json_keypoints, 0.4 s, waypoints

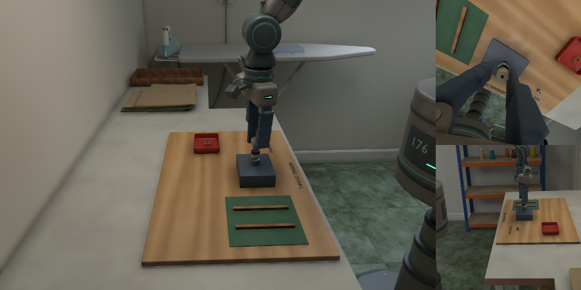R 571 -128 112, 1 -1 -100, -1 -100 1, 31. Camera 874 569 472, -26 -86 -45, -96 29 -1
{"arm": {"points": [570.3, -127.2, 232.0, 571.3, -102.6, 111.9, 571.0, -153.4, 112.2]}}

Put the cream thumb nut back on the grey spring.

{"arm": {"points": [571.9, -128.8, 231.7, 570.5, -103.5, 111.6, 574.9, -155.3, 111.8]}}
